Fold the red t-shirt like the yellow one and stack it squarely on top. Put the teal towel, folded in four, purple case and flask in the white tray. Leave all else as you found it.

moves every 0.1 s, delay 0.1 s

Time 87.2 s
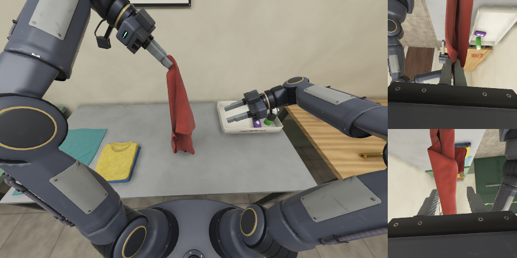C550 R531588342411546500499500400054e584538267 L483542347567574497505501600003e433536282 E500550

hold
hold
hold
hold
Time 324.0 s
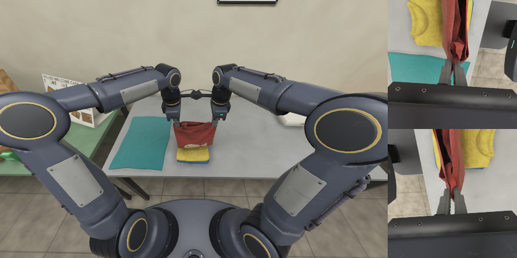C550 R523611349495600500498500600007e560535280 L482611349505600500501500400005e428542290 E500550

hold
hold
hold
hold
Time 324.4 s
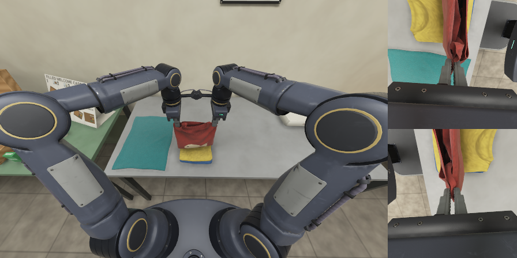C550 R523611350495600500498500600007e558535280 L482611349505600500501500400005e427542290 E500550

hold
hold
hold
hold
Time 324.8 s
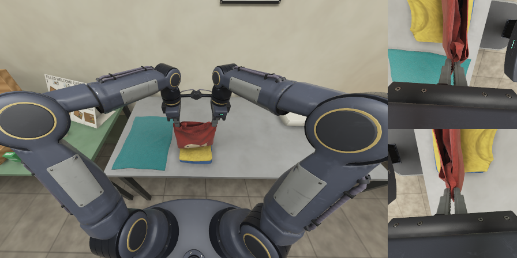C550 R523611350495600500498500600007e559535280 L481611349505600500501500400005e428542290 E500550

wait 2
R500499496 L500499497
R500499493 L500499495
R500499487500501500500 L500499491500501500500
R500500483 L500499488
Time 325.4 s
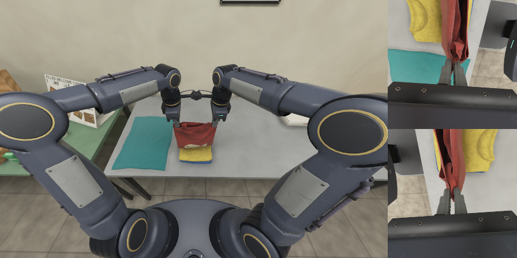C550 R523611347495600500499500600007e560534278 L481611347505600500501500400005e427541289 E500550

R500500479500501500500 L500498485500501500500
R500500477500501500500 L500498484500501500500
R500500477500502500500 L500499484500502500500
R499500479 L500499485
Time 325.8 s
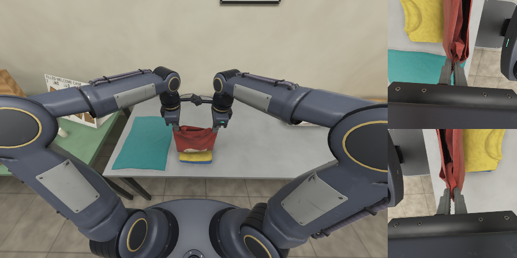C550 R523611338495600501501500600007e563533272 L481610341505600500499500400005e426539285 E500550

R499500481500502500500 L500499487500501500500
R500501482 L500499488500501500500
R500501485499501500500 L500499489500502500500
R500501488499501500500 L500499490
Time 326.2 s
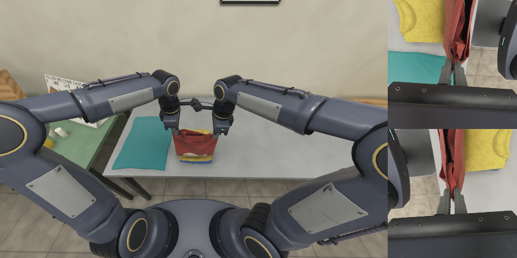C550 R523612331495600500503500600007e566533268 L481610337505600500497500400005e425538281 E500550

R500502490 L500500492
R500502491500501500500 L500501493
R500503493 L500502494
R500504494 L500503494
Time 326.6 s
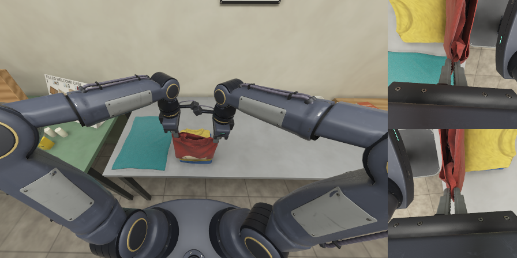C550 R523613328495600500504500600007e568533266 L481611334505600500497500400005e424538279 E500550

R500505494 L500504494
R500506494 L500506494
R500507495 L500506496
R500507497 L500507497
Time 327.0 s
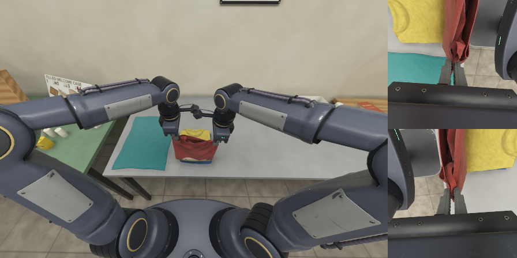C550 R522616326495600500504500600007e568533265 L481613332505600500497500400005e424538278 E500550

R500507498 L500508498
R500508499 L500508500
R500509502 L500508502
R501510505 L499510503
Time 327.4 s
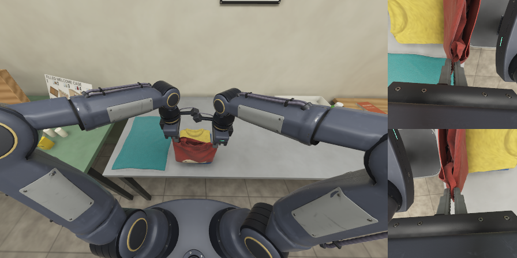C550 R522619326495600500504500600007e567533267 L481617332505600500497500400005e424538280 E500550

R501511507 L500511505
R500511507 L500511507
R500510509 L500510509
R500509511 L500509511499501500500
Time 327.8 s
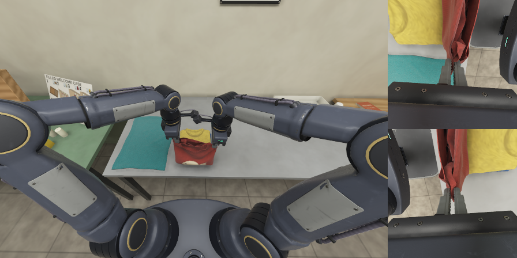C550 R523624330495600500504500600007e565533270 L481622336505600500497500400005e425539284 E500550

R500509515499500500500 L500510514
R500509517 L500510517499500500500
R500510518498500500500 L500510518499500500500
R500510517 L500509517499500500500
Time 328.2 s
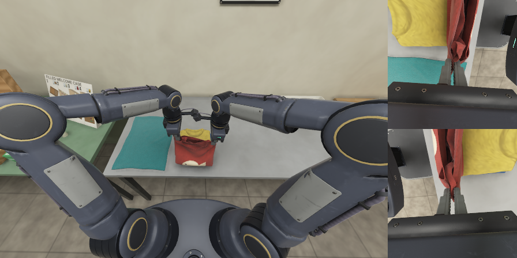C550 R523628337495600498504502600007e561534278 L481626343505600497496498400005e427542291 E500550

R500510517499500500500 L500510517499500500500
R500510517499500500500 L500511516498500500500
R500510516498500500500 L500511515
R500511515 L500510515499500500500
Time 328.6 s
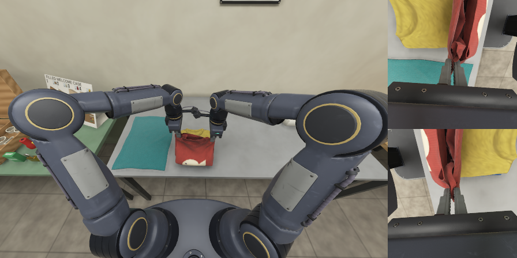C550 R523633345495600495504505600007e557537286 L481631350505600495496495400005e428546299 E500550

R500511514498500501500 L500510515498500500500
R500511514e490508518 L500511514
R501512515498500500500 L500513515498500500500
R500511514 L500512514498500500500
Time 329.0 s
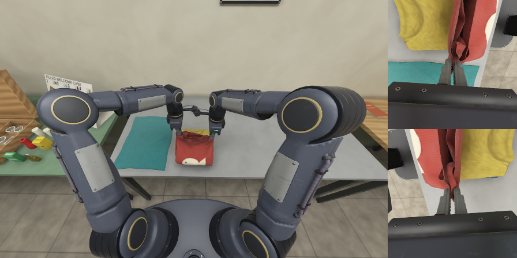C550 R523638351494600492504508600007e553540293 L481636356505600492496492400005e430551306 E500550

R500510512499500500500 L500511512
R500509509499500500500 L501508510499500500500
R500506506 L501506507
R500503504499500500500 L500503504
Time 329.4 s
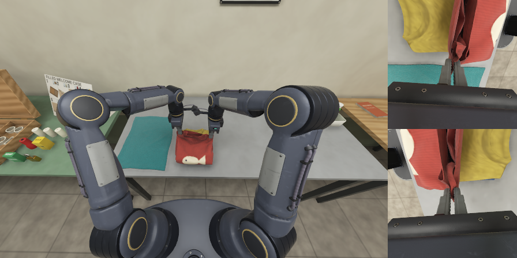C550 R523642355495599490504510599007e551544299 L481640361505599490496490401005e432555310 E500550

R500501502 L500501501
R500500500
hold
hold
hold
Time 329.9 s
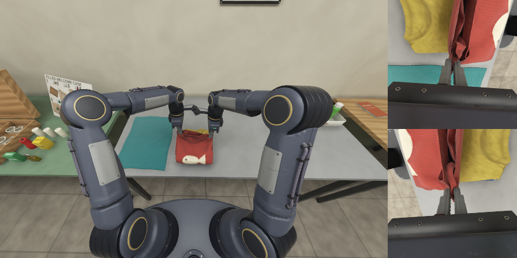C550 R523643356495599490504511599007e551544299 L481641362505599490496490401005e432555311 E500550

hold
R500499500 L500499500499500500500
R500499503 L500499502
R501499506499500500500 L500499506499500499500
R501498509 L501499508499500500500
R501498512498500500500 L501499511498500500500
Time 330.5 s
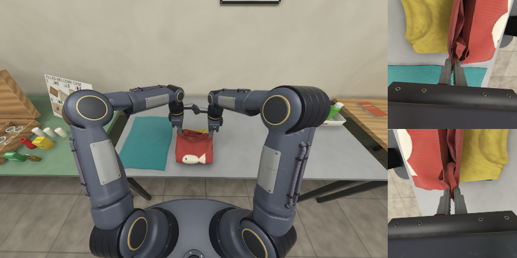C550 R523642358495599489504511599007e550546302 L481641364505599489496489401005e433557313 E500550

R501498513 L501499512498500500500
R501499513498500500500 L501499513497500500500
R501499513 L501499512
R502499513498501500500 L501500511498500500500
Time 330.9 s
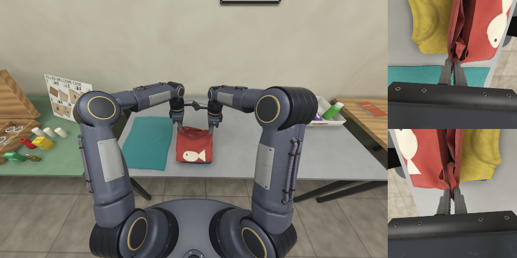C550 R523642364495599486504514599007e549549306 L482641369505599485496485401005e435561317 E500550

R501499511 L501500510498500500500
R501502511498500500500 L501502511498500500500
R500505510498500500500 L500504510498500500500
R500507510498500500500 L500507510498500500500
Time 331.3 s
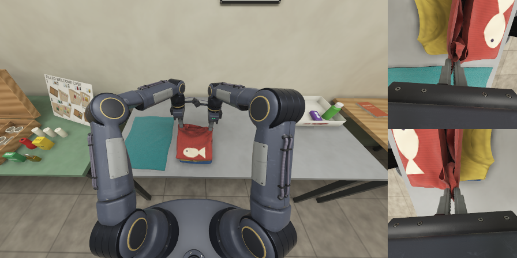C550 R524643369495598483504517598007e548554311 L482641374505598482496482402005e438566321 E500550

R500509509498500500500 L500510509498500500500
R500511509498500500500 L500512508498500500500
R500512508498500500500 L500513508498500500500
R500512506 L500513507498500500500
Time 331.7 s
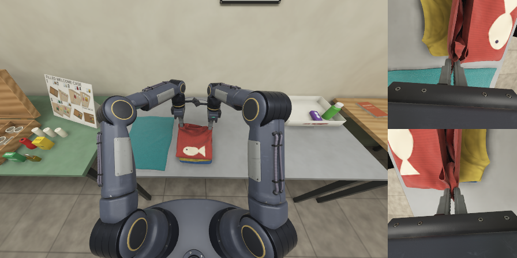C550 R523647374495598480505520598007e547559316 L482646378505598479496479402005e441572325 E500550

R500511505499500500500 L500511505
R500507503 L500508503499500500500
R500504501 L500504501
R500501500500500500500 L500502499
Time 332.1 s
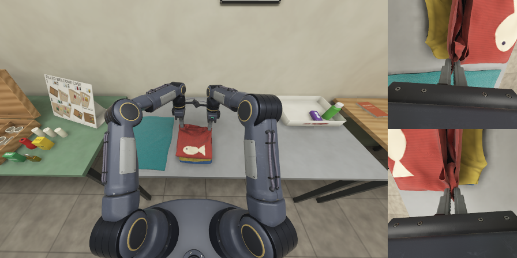C550 R523651376495597478504522597007e546563319 L482651381505597477496477403005e442576327 E500550

L500500499
hold
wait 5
R500501500 L500500500
R500502501499500500500 L500502500
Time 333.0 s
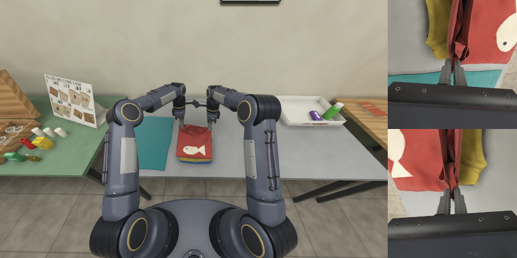C550 R523651376495597478504522597007e546563319 L482651381505597477496477403005e442576327 E500550

R500504503 L500505501499500500500
R500506504499500500500 L500506503
R500508505498500500500 L500508504498500500500
R500510505498500500500 L500510503498500500500
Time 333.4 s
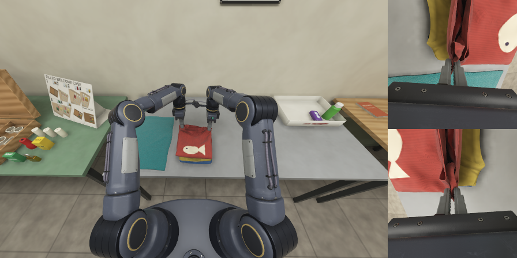C550 R523654378495597476504524597007e545567322 L482653382505597476496476403005e444579329 E500550

R500510505498500500500 L500511503498500500500
R500510504498499500500 L500510503498500500500
R500509504498499501500 L500510502498500500500
R500509504498500501500 L500510501498500500500
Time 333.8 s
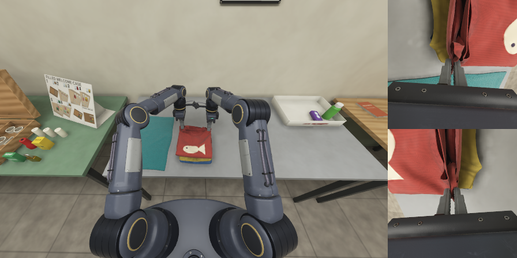C550 R523658380495596473504527596007e544573326 L482658384505596472496473404004e446584331 E500550

R500509503498500500500 L500509501
R500509502 L500509501499500500500
R500508501499500500500 L500509500498500500500
R500507501 L500507500
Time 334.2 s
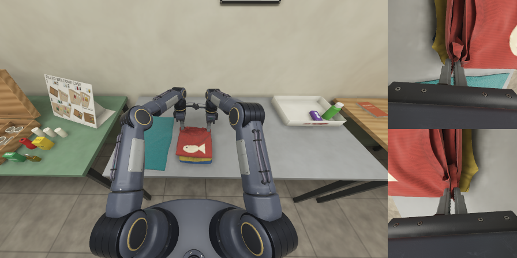C550 R523662382495595471503530595007e544578328 L482662385505595470496470405005e448588333 E500550

R500505500499500500500 L500504499
R500503499 L500503499
hold
hold
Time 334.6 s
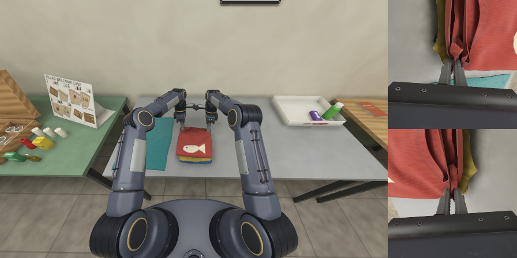C550 R523664382494595469503531595008e543580329 L482664385506595469496469405005e448590333 E500550

hold
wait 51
R501501499500500500496 L500501499500500500510
R501501499500500500497 L500501500500500500504
R500502500500500500506 L500502501500500500509
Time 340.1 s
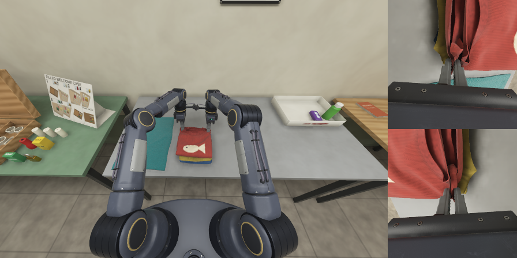C550 R523664383494595469503531595008e544580329 L482664386506595469496469405014e449590334 E500550

R500502501 L500501501
R501501501500500500512 L500499502500500500505
R501501502 L501499502
R500501503500500500517 L500500503500500500517
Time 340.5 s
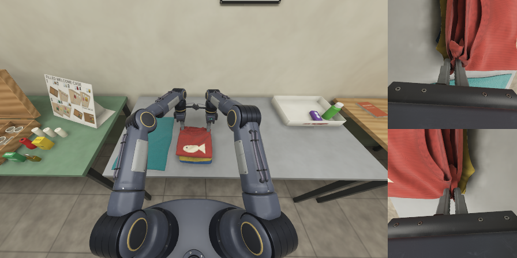C550 R523664384494595469503531595009e543581330 L482664387506595469496469405020e450592334 E500550

R500500504 L500499504
R500499504500501500512 L500498505
R500497504 L500497504
R500496506501500500500 L500496505501500500504
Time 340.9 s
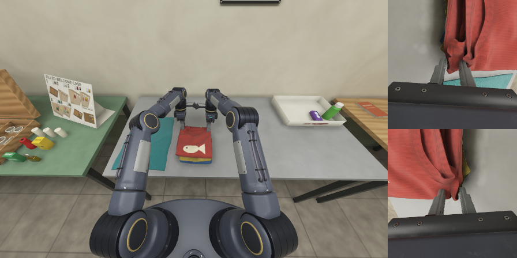C550 R523664386494595469504532595027e543584331 L482664389506595469496469405025e452595335 E500550

R500495507 L500495506
R500493507500500500505 L500493507500500500503
R500491508 L500491509
R500489507 L500489506
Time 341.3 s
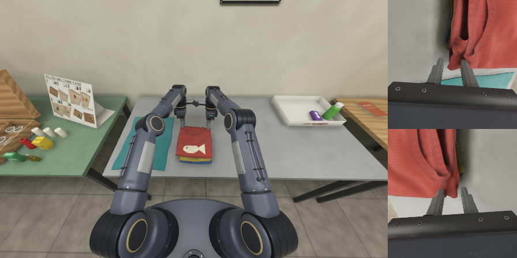C550 R523661390494595469504531595032e542589332 L482661393506595469496469405032e459602335 E500550

R501487505501500500500 L500487502501500501500
R501484502503500500504 L498485501503500501504
R502482500505500500500 L497483500504500500500
R503480499505500499500 L496480498505500500500
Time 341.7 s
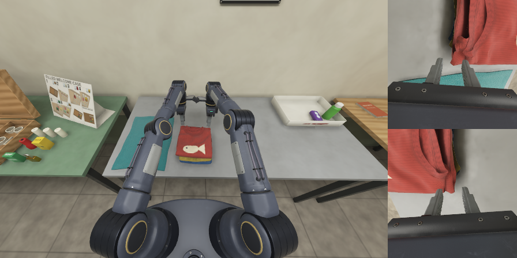C550 R524655391494596472504528596036e542586331 L482655395505596472496472404036e461601335 E500550

R505477499506500499500 L494477497506500500500
R506478499506500500503 L494478497506500500503
R507478498505500500500 L494478498505500500500
R505482498504500500500 L496481498504500499500
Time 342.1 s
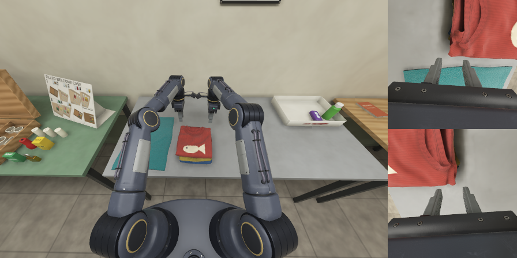C550 R526646391495598480504520598039e544575327 L480646395505598480496480402039e452586332 E500550

R503487498 L497488498503500499500
R502492498501500500500 L497492498
R501496499501500500500
hold
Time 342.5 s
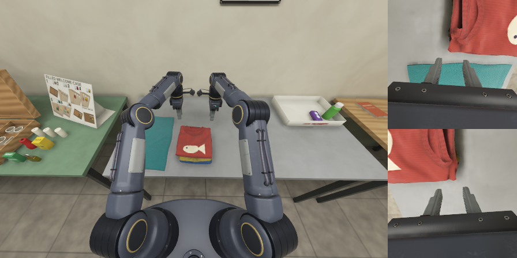C550 R527642391495598483504518598039e545572325 L479642395506598482496483402039e450582331 E500550

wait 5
L500500498
hold
L500499498
hold
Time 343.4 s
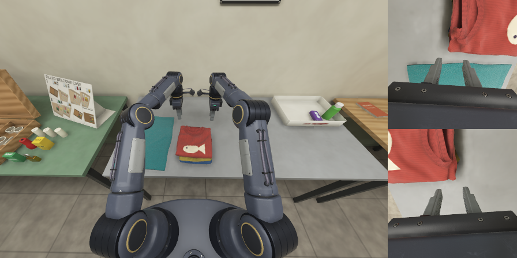C550 R527642391495598483504517598039e545572325 L479642394506598482496482402039e449582330 E500550

hold
B502501505
B505504516
R499500499 B509507529
B512510541
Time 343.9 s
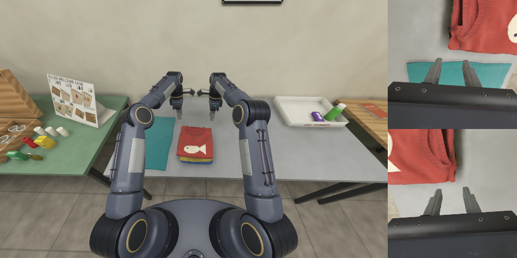C550 R527642392494598483504517598039e543572327 L478642395505598482496482402039e447582331 E500550

L498500499500500500500 B515512550
B518515561
B520517569
B521519574
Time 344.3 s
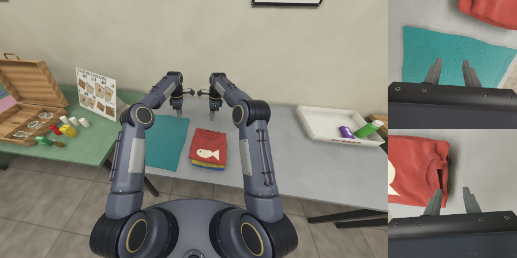C550 R527642391494598483504517598039e542572328 L478642394505598482496482402039e446582330 E500550

B522519577
B523520578
B523520579
B522519578
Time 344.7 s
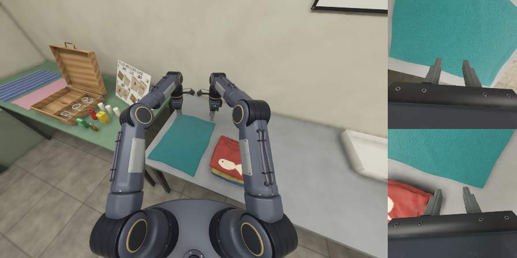C550 R527642391495598483504518598039e541572328 L478642394505598482496482402039e445582330 E500550

B521518573
B519516564
B517514556
B514511548
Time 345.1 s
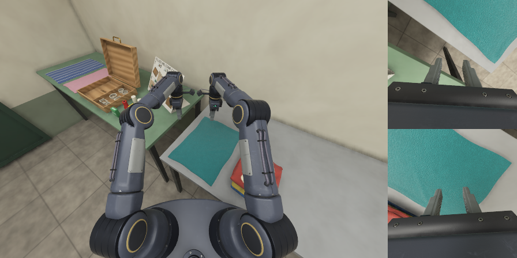C550 R527642391495598483504518598039e543572326 L479642394506598482496482402039e447582330 E500550

B511509537
B507506524
B503503511
hold
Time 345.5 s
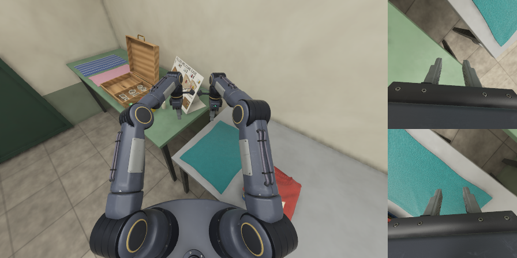C550 R527642391495598483504518598039e546572325 L479642394506598482496482402039e450582330 E500550

hold
hold
hold
hold
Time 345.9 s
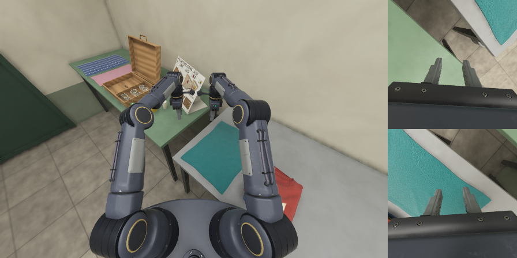C550 R527642391495598483504517598039e545572325 L479642394505598482496482402039e449582330 E500550

hold
R502501500500499500500 L500501496500499500500
R504502502501497499500 L501502492500497500500
R507505504502493499500 L502505485501494501500
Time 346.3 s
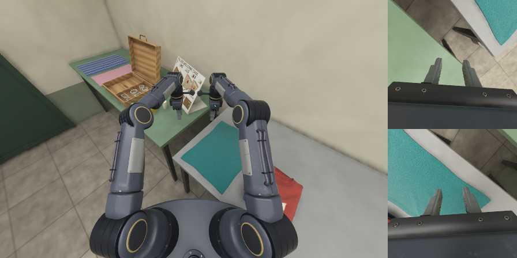C550 R528643392495598483502517598039e545573325 L479643393506598482498482402039e448580330 E500550

R509508507502490498500 L502508479501491501500
R512511510503488497500 L503510473501488501500
R514513512503486497497 L503512469501486502497
R516513512503485497500 L503513467502485502500
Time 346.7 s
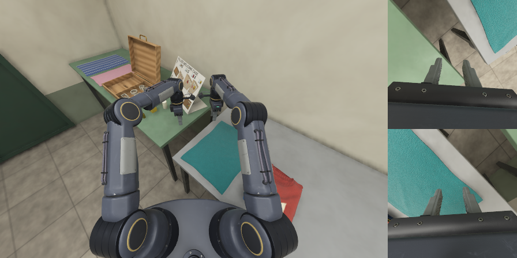C550 R533647396501599486486514598039e545577328 L480648383506599485514484402039e441570324 E500550

R516514513504484497500 L504514467502485502500
R515514513504485497500 L504513467501485501500
R516513513504485497496 L504513467501485501500
R515514512504485497500 L503513468501485502500
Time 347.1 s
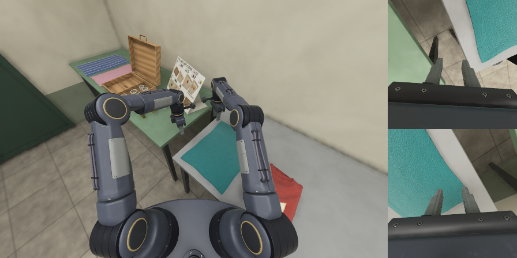C550 R539654402508599492465511593035e546582330 L481654370507599489536487408036e437562317 E500550

R515513513504484497500 L504513467501486502500
R515513513504485497500 L504513467501486502500
R515514513504485497500 L504514468501485501497
R515513513503485497500 L503513469501486501500
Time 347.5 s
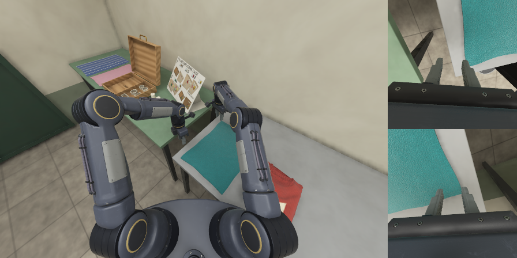C550 R546660408513599499445508583035e547586332 L483660357506599492555490417036e438556312 E500550

R514513513503485497497 L504513468501486502500
R513511511503487498500 L503511472501487502497
R511509509503489498500 L503510476501489501500
R507507506503492498500 L502507483501493501500
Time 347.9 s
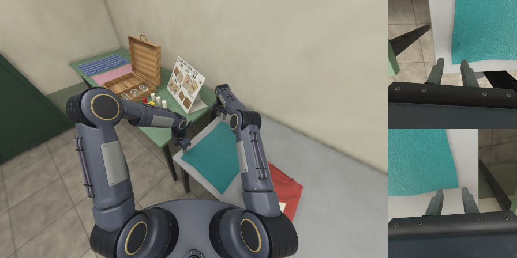C550 R551665413516599506430507571035e549591333 L484665345506600495570492429032e441551309 E500550

R504504504502495499500 L501504489500496501500
L500501494500498500500
hold
hold
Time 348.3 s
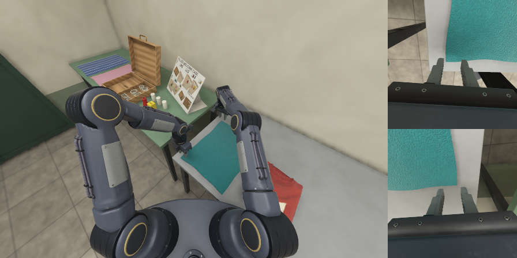C550 R552666415517598508427507568032e549592333 L485666342505600496573493432032e442551308 E500550

hold
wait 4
R500498498
hold
hold
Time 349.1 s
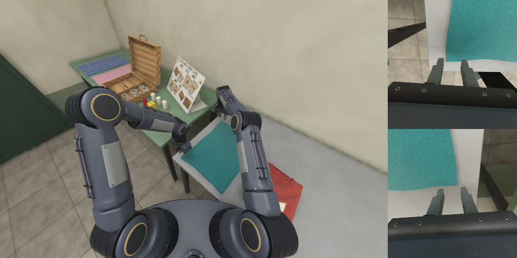C550 R552666415517598508427507568032e550591333 L485666342505600495573493432032e442551308 E500550

hold
R499501499 L500502499
R499504498 L500504499
R499509497 L499508499
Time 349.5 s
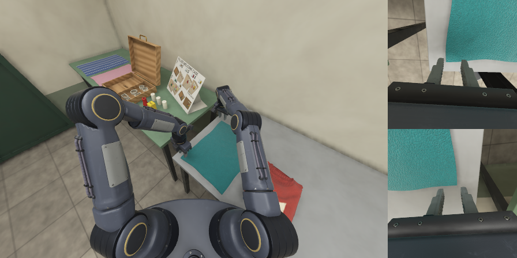C550 R552667415517598508427507568032e549592333 L485667342505600495573493432032e443551308 E500550

R500512497500499500500 L499511499
R499514497 L498513498
R499513497 L498514498
R499511497 L499511499
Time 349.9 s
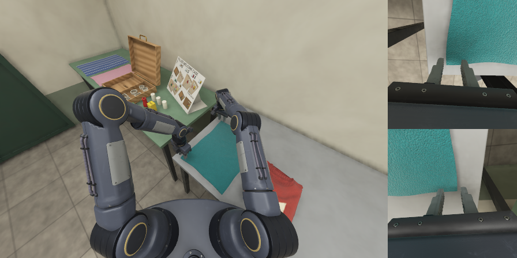C550 R552672414517598508427507568032e549593334 L484673342505600495573493432032e444554311 E500550

R500509498 L500508500500499500500
R500507499 L500507500
R500505499 L500506499
R500503499 L500503499
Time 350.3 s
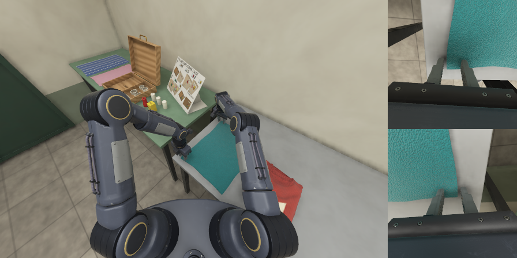C550 R552676414517598508427507568032e549595334 L484676342505600495573493432032e445555313 E500550

L500502499
hold
hold
R499501499
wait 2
